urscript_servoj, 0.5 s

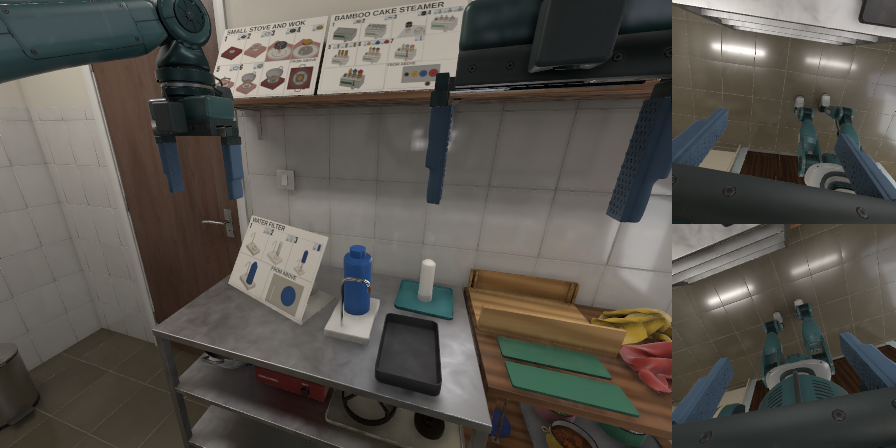R joints 154 8 -112 72 -28 103 -122, 350 -13 554, 0 0 -100, 0 -100 0, 110. L joints -16 136 36 77 132 -109 15, 401 376 521, 0 0 -100, 0 -100 0, 110. Torso joints 476. Base. Head 23 19. Camera 113 36 597, 87 38 -32, 40 -92 0
servoj([2.6885, 0.1337, -1.9619, 1.2504, -0.4803, 1.7993, -2.1254]) # right
rq_move(0) # right
servoj([-0.2772, 2.3739, 0.6227, 1.3380, 2.3056, -1.8985, 0.2665]) # left
rq_move(0) # left
set_torso([0.476])
set_base([0.000, 0.000, 0.0000])
set_head([0.4078, 0.3267])

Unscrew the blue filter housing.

servoj([2.6850, 0.1275, -1.9626, 1.2418, -0.4808, 1.8017, -2.1272]) # right
servoj([-0.2803, 2.3735, 0.6219, 1.3327, 2.3046, -1.8993, 0.2618]) # left
set_base([0.066, 0.013, 0.1681])
